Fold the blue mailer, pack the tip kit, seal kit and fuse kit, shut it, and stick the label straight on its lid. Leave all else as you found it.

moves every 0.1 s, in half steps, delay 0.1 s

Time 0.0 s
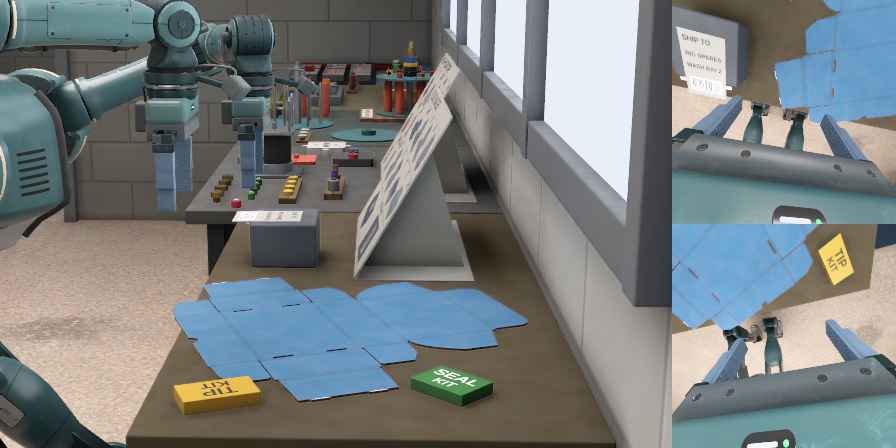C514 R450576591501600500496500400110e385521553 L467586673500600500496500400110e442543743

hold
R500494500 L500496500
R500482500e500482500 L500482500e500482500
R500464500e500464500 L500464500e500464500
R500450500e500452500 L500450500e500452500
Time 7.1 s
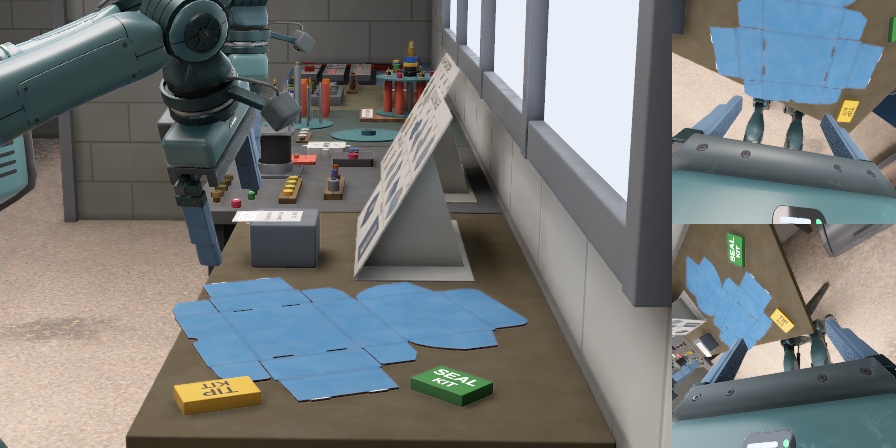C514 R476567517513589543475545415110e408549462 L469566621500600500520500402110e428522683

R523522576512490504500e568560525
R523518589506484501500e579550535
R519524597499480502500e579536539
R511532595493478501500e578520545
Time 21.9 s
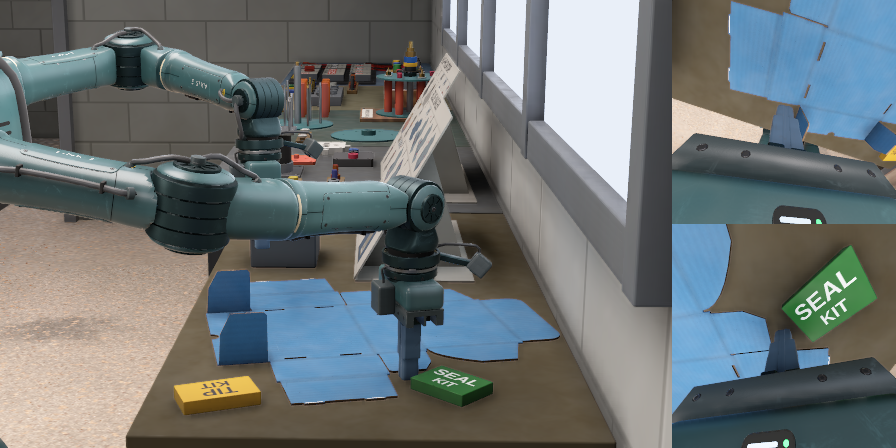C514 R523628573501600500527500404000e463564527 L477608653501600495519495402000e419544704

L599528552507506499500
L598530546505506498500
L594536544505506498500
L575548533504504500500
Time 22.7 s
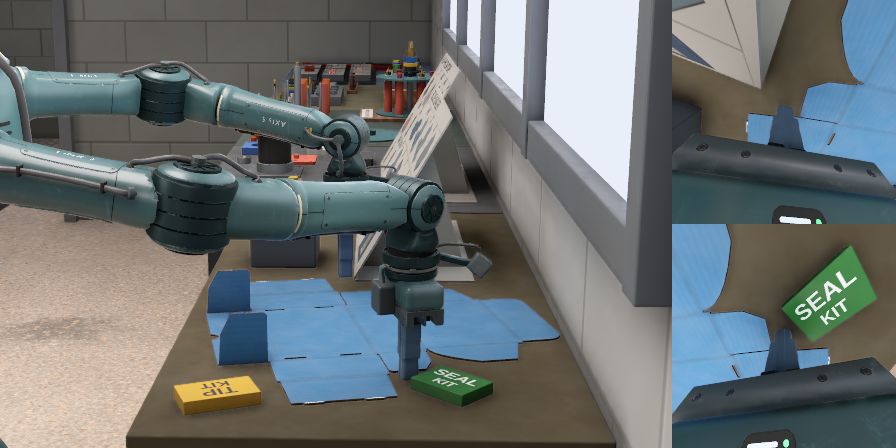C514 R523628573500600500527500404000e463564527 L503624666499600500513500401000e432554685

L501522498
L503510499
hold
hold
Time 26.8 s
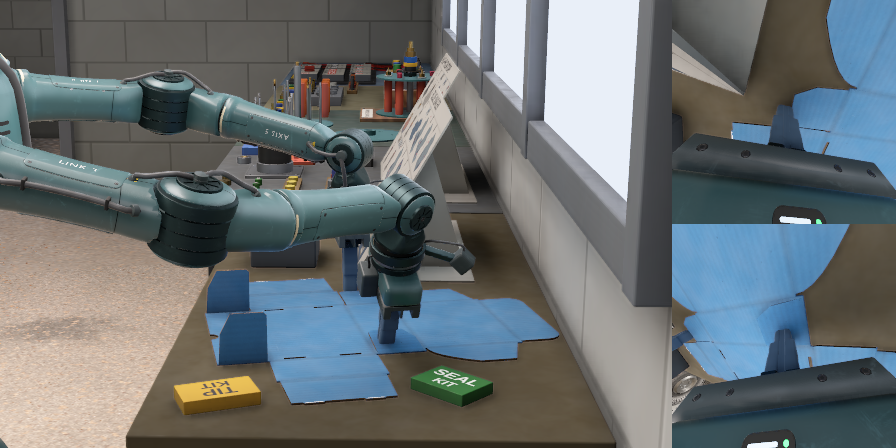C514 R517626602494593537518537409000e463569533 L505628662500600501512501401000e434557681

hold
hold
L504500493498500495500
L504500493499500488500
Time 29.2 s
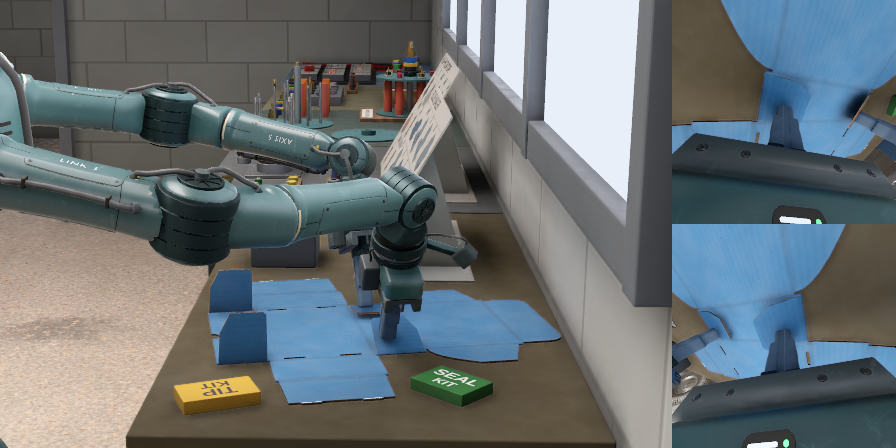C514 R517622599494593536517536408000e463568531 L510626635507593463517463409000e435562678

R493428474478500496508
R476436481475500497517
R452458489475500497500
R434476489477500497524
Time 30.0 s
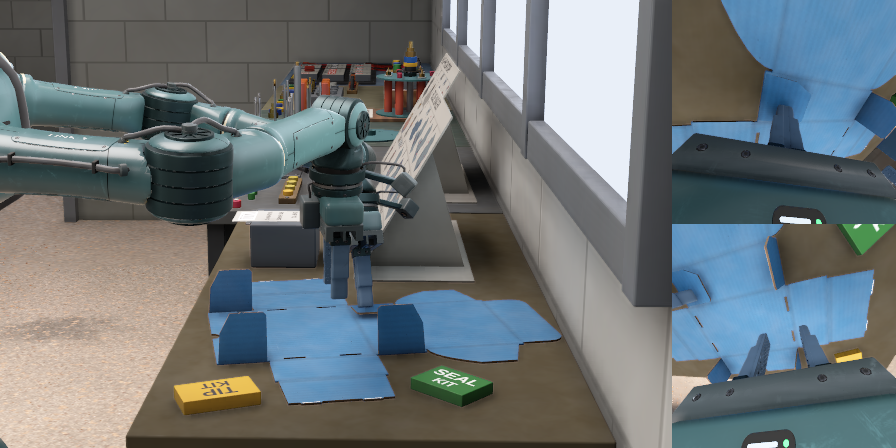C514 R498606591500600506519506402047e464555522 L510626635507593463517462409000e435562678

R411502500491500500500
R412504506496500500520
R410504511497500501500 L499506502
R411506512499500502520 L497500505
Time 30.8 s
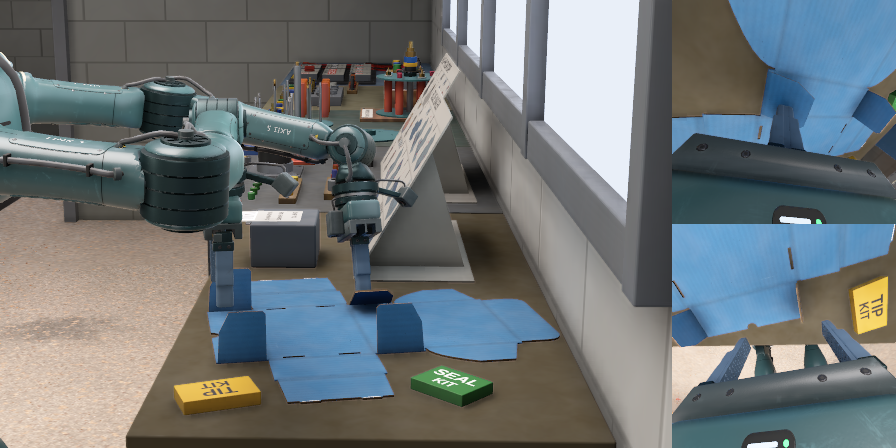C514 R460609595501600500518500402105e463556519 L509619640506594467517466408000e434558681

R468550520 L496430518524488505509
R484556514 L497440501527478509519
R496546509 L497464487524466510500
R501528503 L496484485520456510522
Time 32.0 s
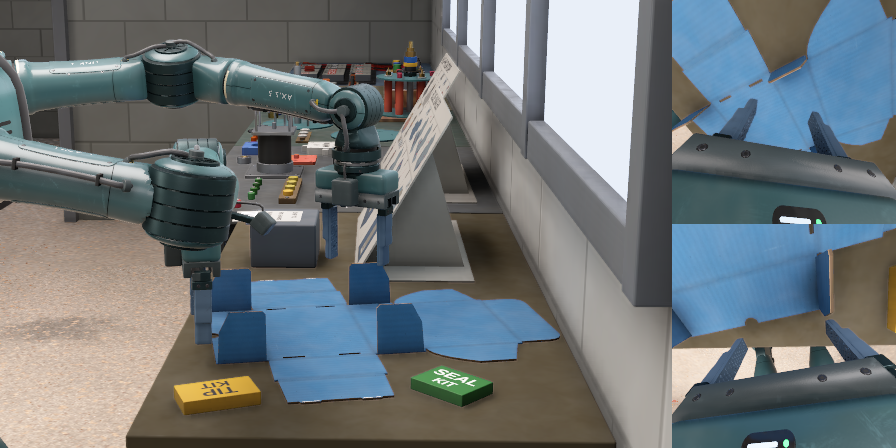C514 R456621598500600500518500402110e463562523 L506609631500600500592500461077e440545665

L499532475498440499500
L499544484498446499519
L501558489500450500500
L502562492500456500510
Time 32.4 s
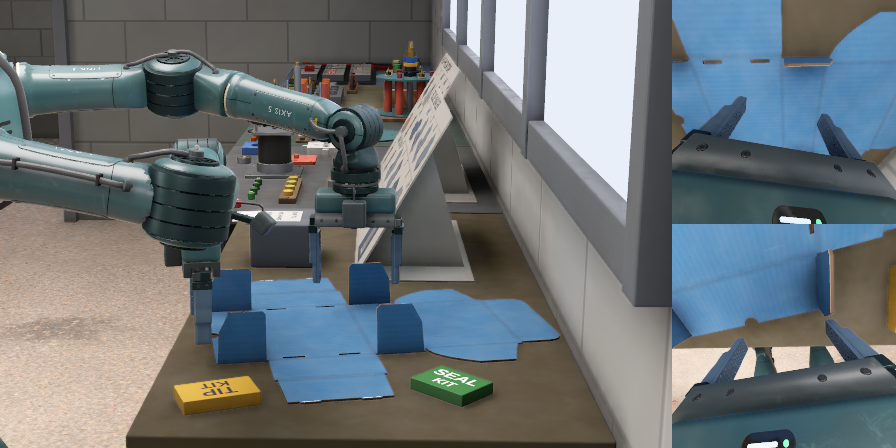C514 R456621598500600500518500402110e463562523 L506617627500600500600500501105e441550662

L500562496500468500500
L500554500501480498500
L500546500501490498500
L500540500
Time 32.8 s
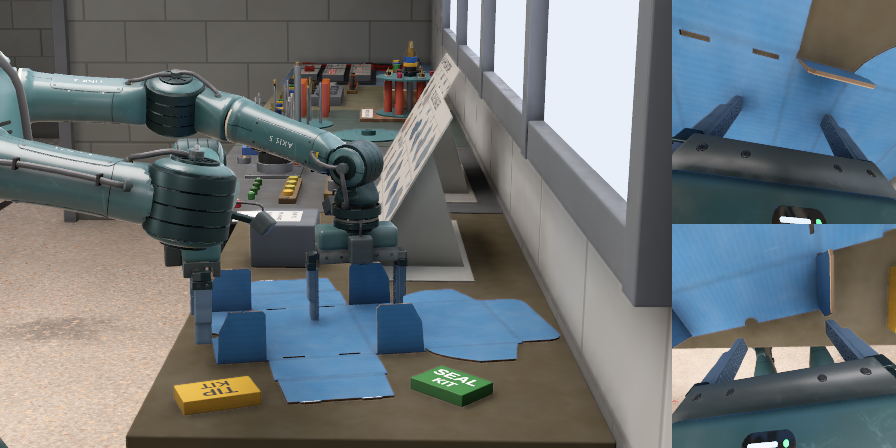C514 R456621598500600500518500402110e463562523 L506627627500600500598500518110e441556659

L500540500
L500546500
hold
L500546500
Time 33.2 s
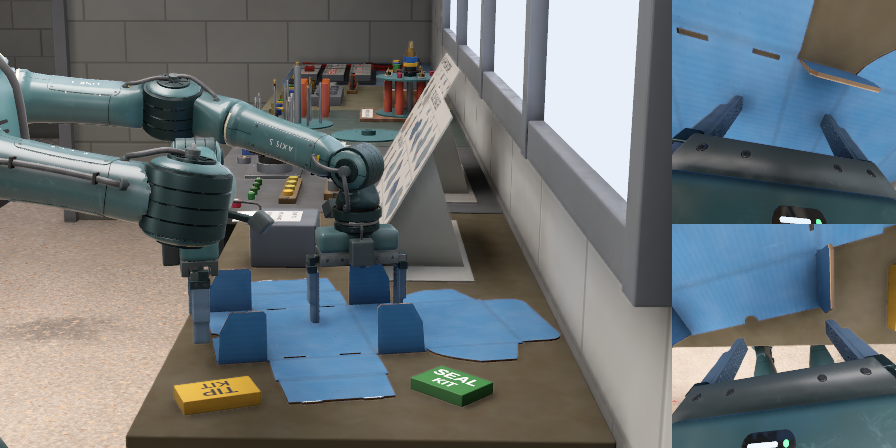C514 R455621598500600500518500402110e463562523 L506628627499600500598501518110e441557658

hold
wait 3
R508502502
hold
R508504502
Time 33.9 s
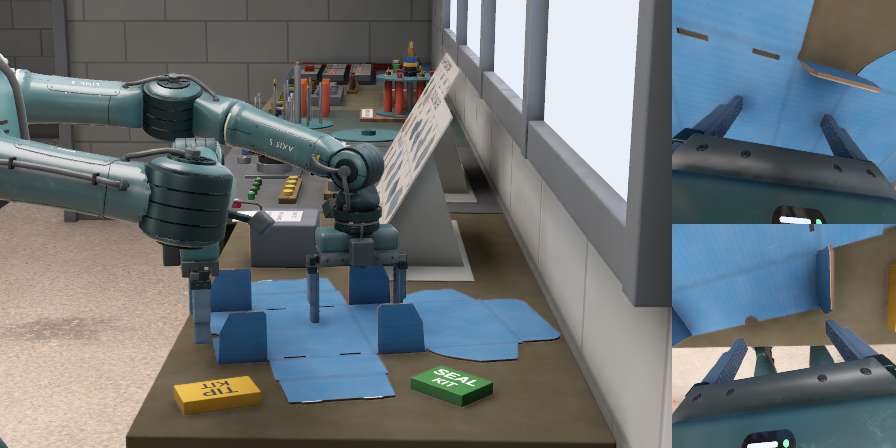C514 R456621598500600500518500402110e463562523 L506628627499600500598501518110e441557658

hold
hold
R505504503
R508508506
R512510508500502500500
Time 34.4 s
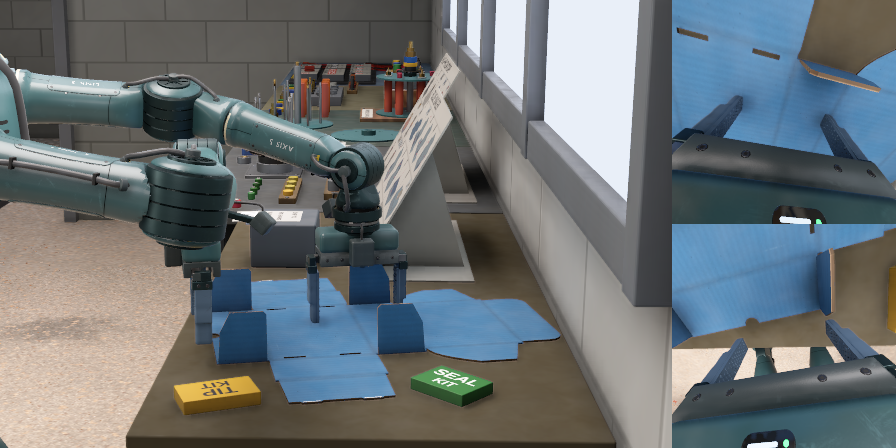C514 R456621598500600500518500402110e463562524 L506628627499600500598501518110e441557658

R516508508
R515506505
R513504504
hold
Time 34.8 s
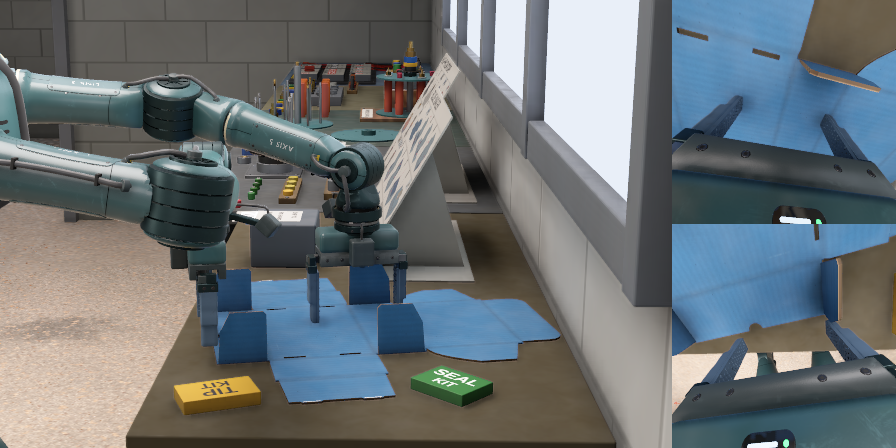C514 R458622600501600500517500402110e463563525 L506628627499600500598501518110e441557658

hold
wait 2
R506504501
R508504502
R510504503
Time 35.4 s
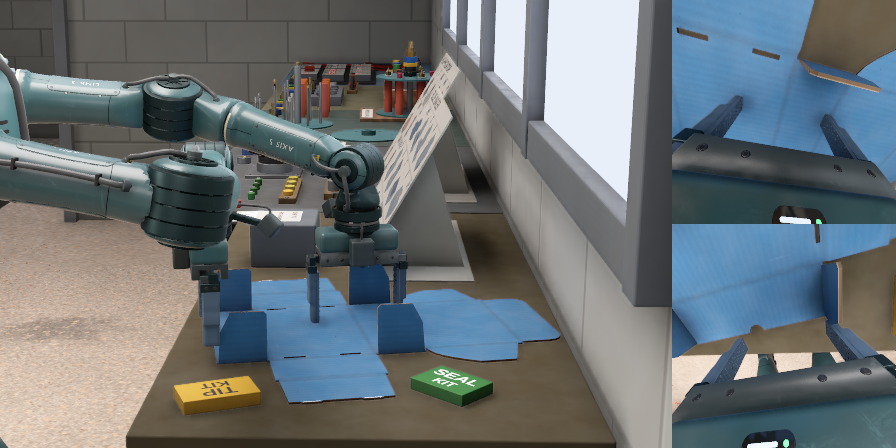C514 R459622600501600500517500401110e463563525 L506628627499600500598501518110e441557658

R511504501
hold
hold
hold
R510498503502498501500
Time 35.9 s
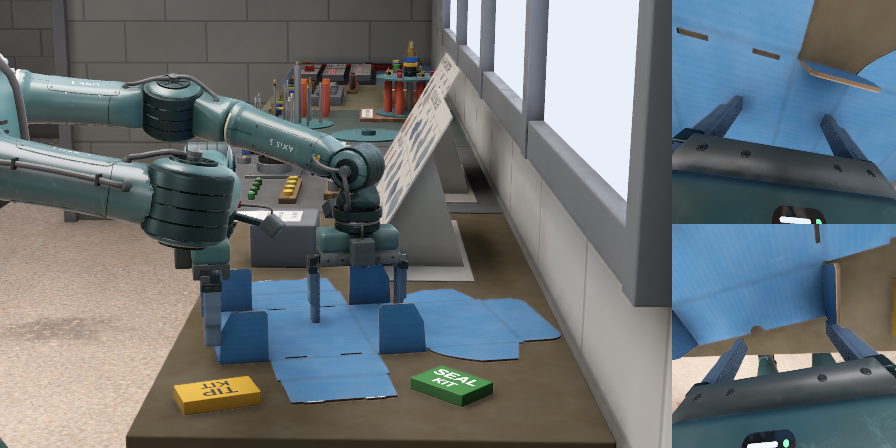C514 R459622600500600500517500401110e463563525 L507628627499600499598501519110e441557658

R512492504
R516484504
R521478504503498499500
R529474505504498500500
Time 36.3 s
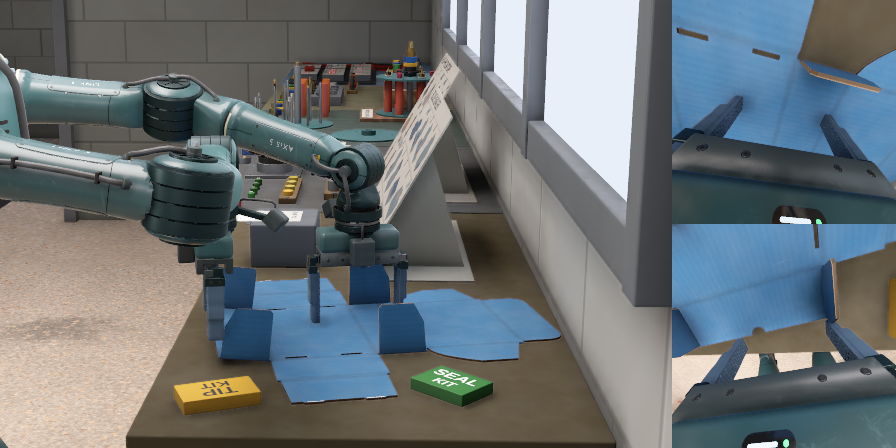C514 R460619600500600500517500401110e463562525 L507628627499600500598501519110e441557658

R535472506
R540476509504498500500
R542480510
R545486509504498500500
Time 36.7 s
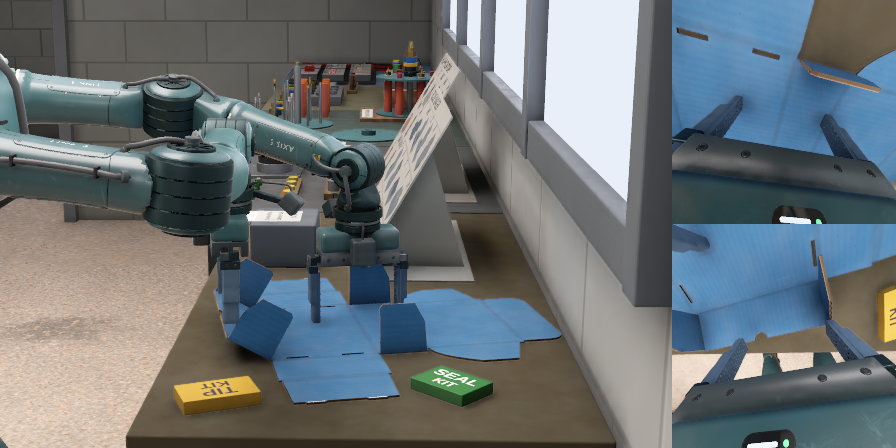C514 R466614601499600503516503401110e464559524 L507628627499600499598501520110e441557658

R542492510
R534498508
R524502505504496500500
R516506504
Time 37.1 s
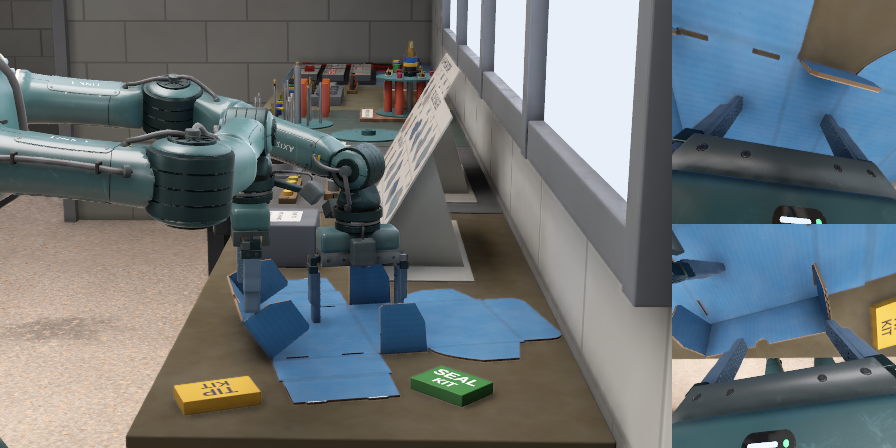C514 R472611602499600504516504401110e464557525 L507628627499600499598501520110e441557657

hold
hold
hold
R510508503503494499500
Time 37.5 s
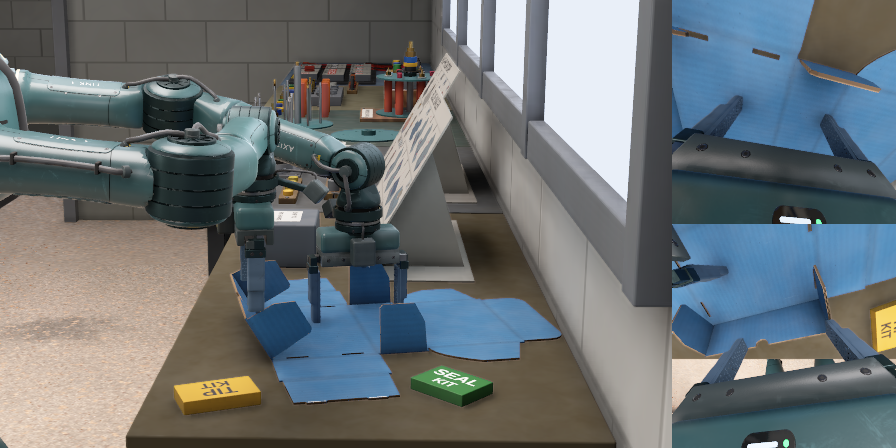C514 R473611602499600504516504401110e464557525 L507628627499600499598501520110e441557657

R517508502503490499500
R524508501504484500500
R529510501504482500500
R529518501502484501500
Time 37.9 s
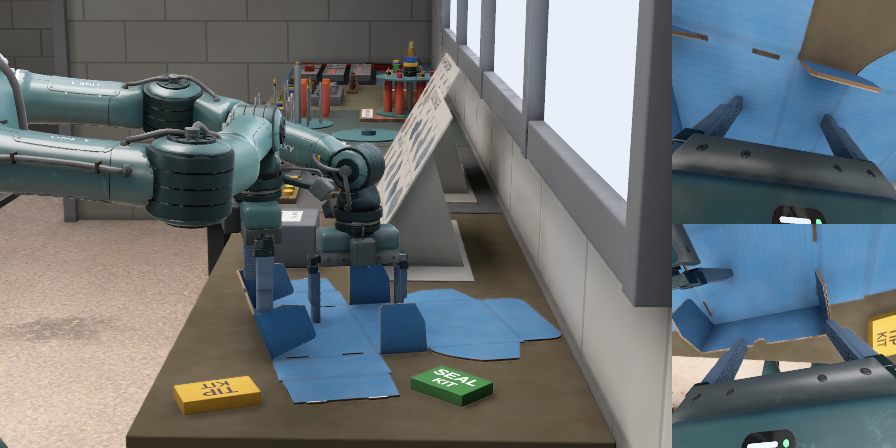C514 R476610602500600505525505403110e464557525 L507628627499600499598501520110e441557657

R526524502499488502500
R519528503499492502500
R513534502499494502500
R507536499499496502500
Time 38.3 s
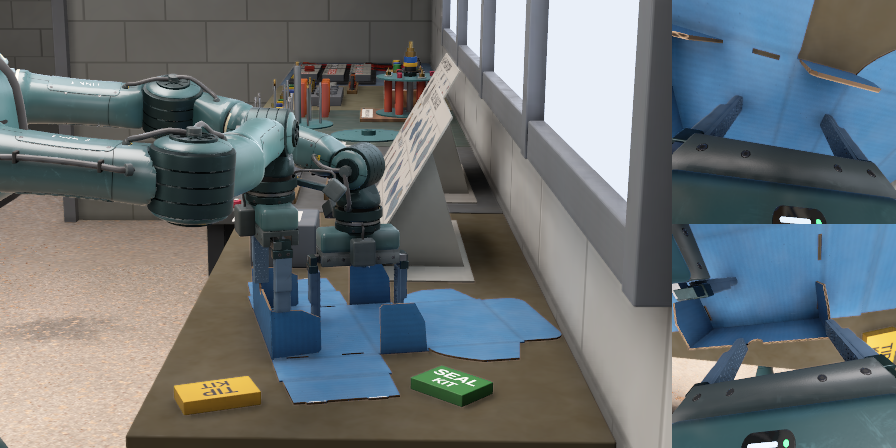C514 R479611603501600503530503405110e464557528 L507628627499600499598501520110e441557657

R503536499
R501538498
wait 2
L499536497
L499526497
R501536498499498502500 L501506498501502498500
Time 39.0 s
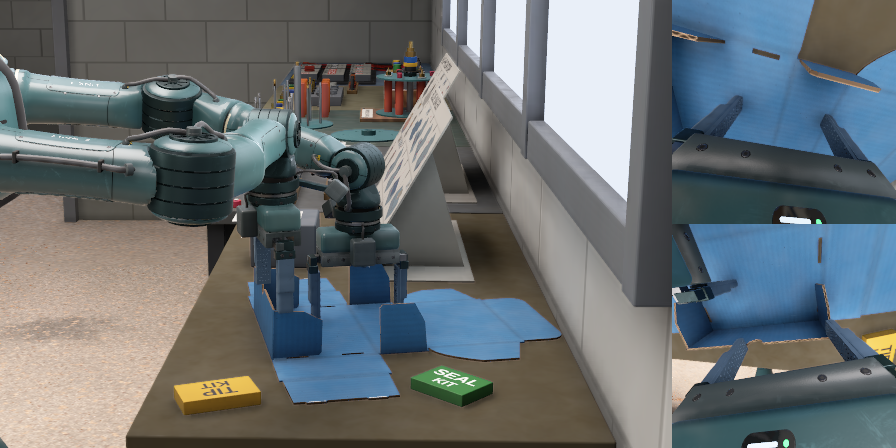C514 R480612603501600503530503405110e464557528 L507628627499600500598501520110e441557657

L505486503501502498489
L515472510
L526468524499502497481
L531480537
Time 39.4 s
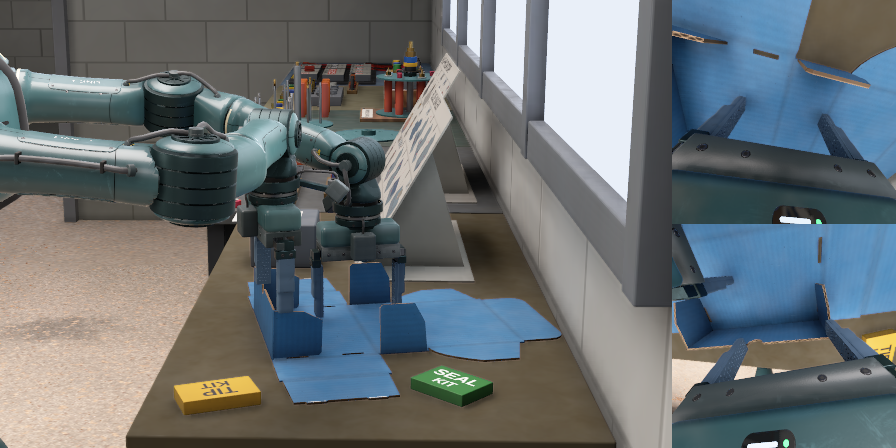C514 R480612603500600503530503405110e464557528 L507624627500600500598500519099e441555658

L530490548500500500494
L519498556
L506502559
L497502552
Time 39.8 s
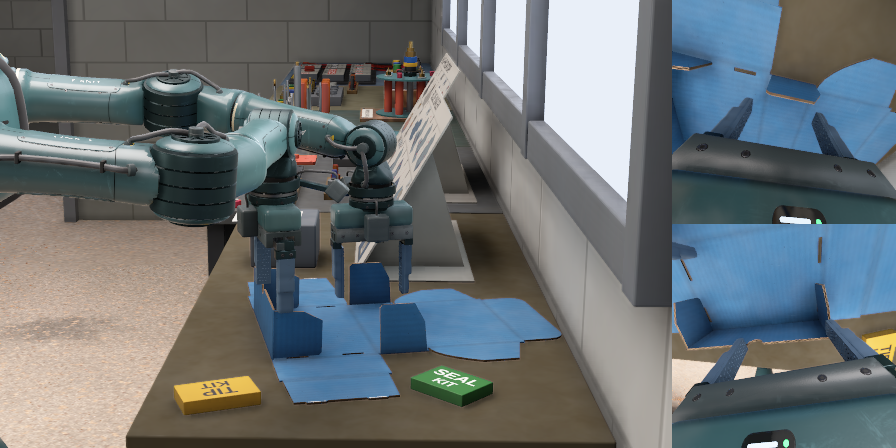C514 R480612603500600503530503405110e464557528 L512621638500600500598500519084e441555659

L488504532
L484504514
L483506503
L487504498
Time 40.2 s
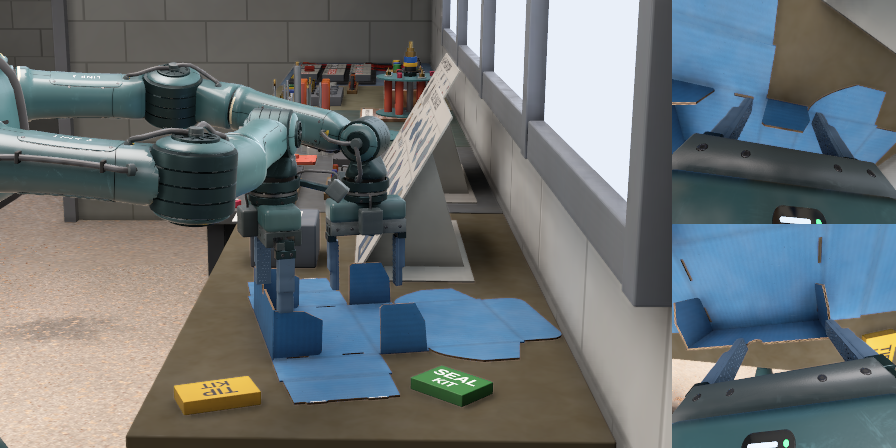C514 R480612603500600503530503405110e464557528 L509621644500600500598500519084e439553669

L493504496
hold
hold
hold
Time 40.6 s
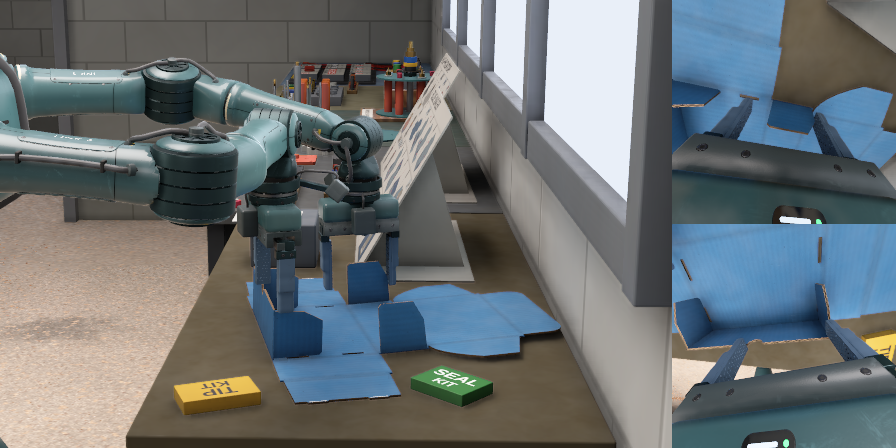C514 R480612603500600503531503405110e464557528 L508621644501600500598499519084e439552670

L495502497
L490496497
L485488495
L479484492
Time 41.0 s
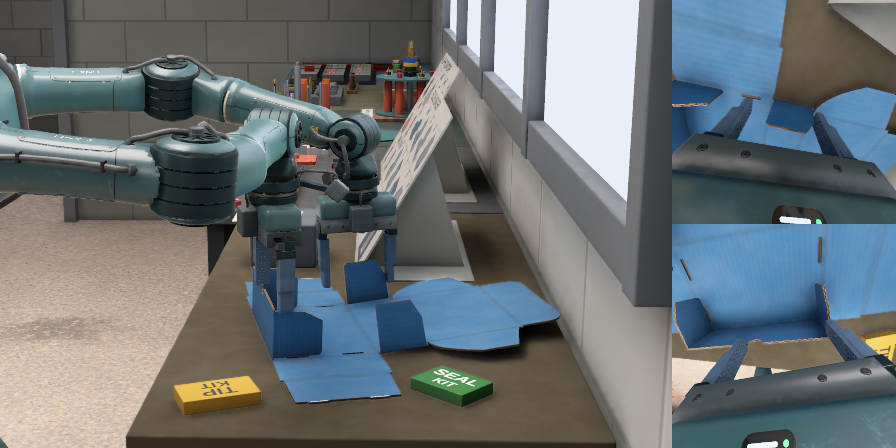C514 R480612603500600503532503405110e464557528 L507619644502600500598498519084e438550673

L471480490
L465480489
L461484489e488474530
L459490489e487474527
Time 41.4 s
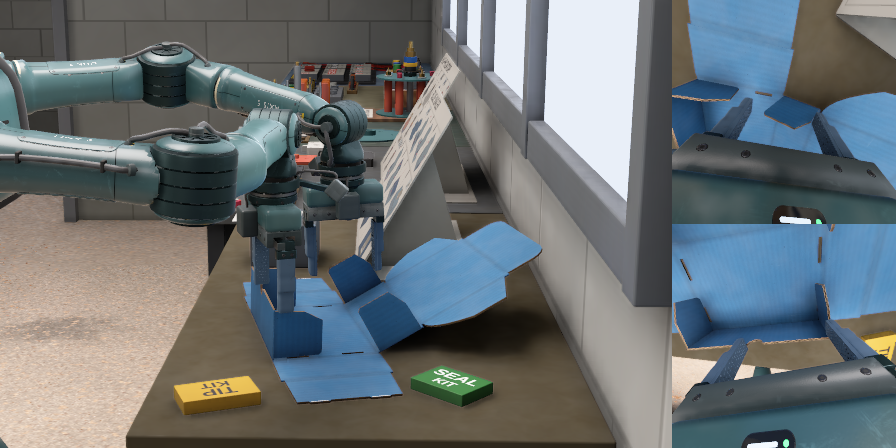C514 R479612603500600503532503405110e464557528 L501613642503600501598497519085e435545679

L459496489
L461502489
L469508491
L479510494498500508500
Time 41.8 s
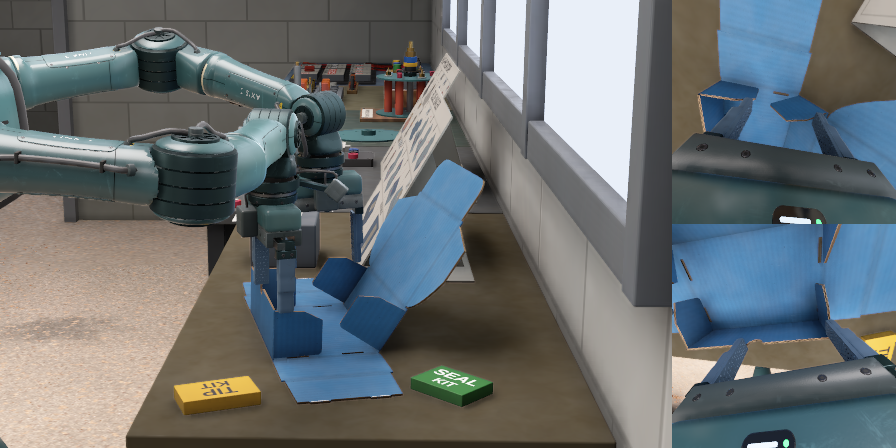C514 R479612603500600503532503405110e464557528 L494611641503600501598497519084e433541684

hold
hold
hold
L492514498
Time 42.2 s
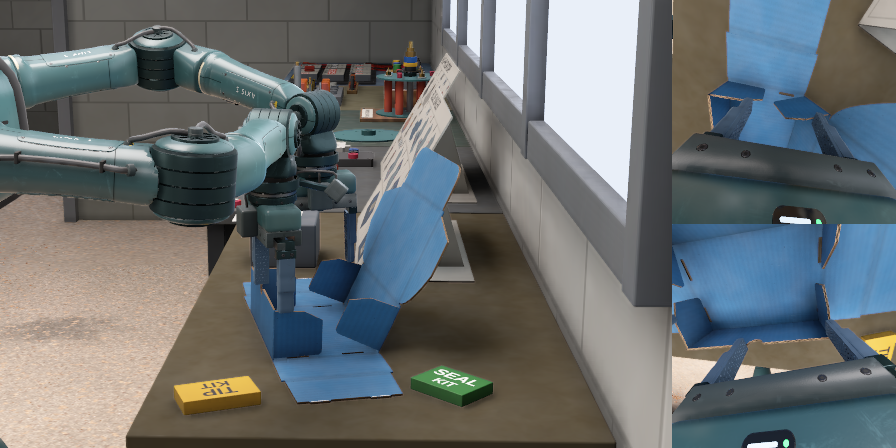C514 R479612603500600503532503405110e464557528 L493611641502600500598498519084e432541684

L487514496
L479516494
L474518494
L471522495
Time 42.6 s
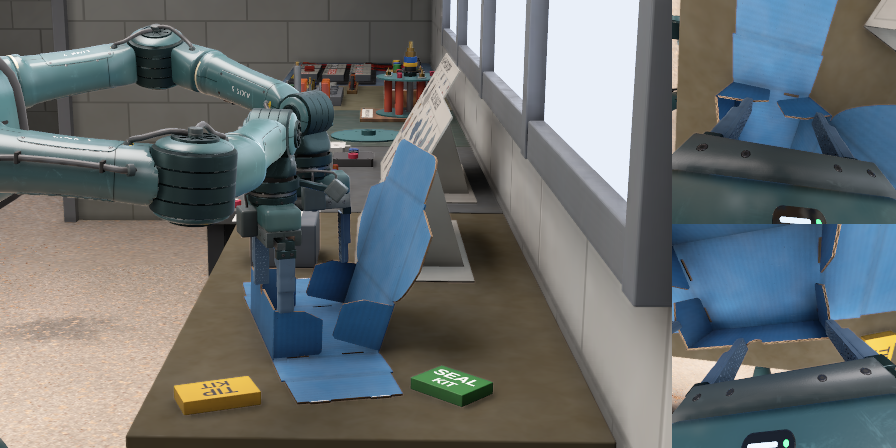C514 R479612603500600503532503405110e464557528 L490611640502600500598498519084e432540686

L474526494499502506491
L484532496
L488538496
L494542499
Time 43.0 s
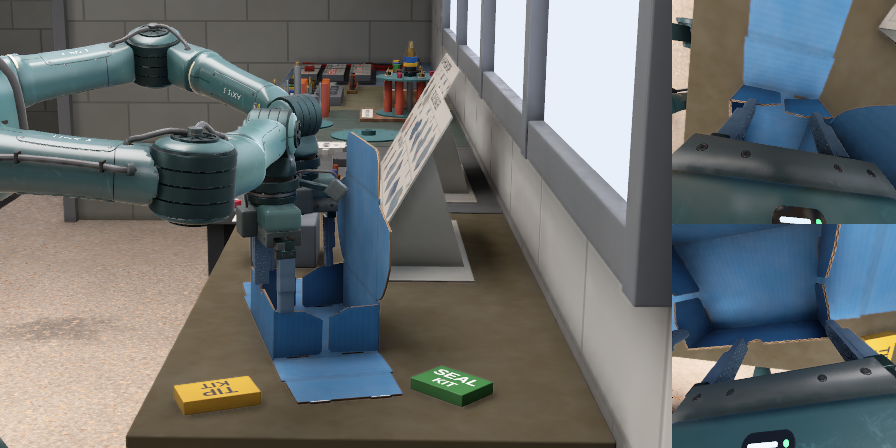C514 R479612603501600503532503405110e464557528 L486612639502600500598498519075e430540688

L496546500
hold
L496548500
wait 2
R503530499498506504500
R503520499498508504500
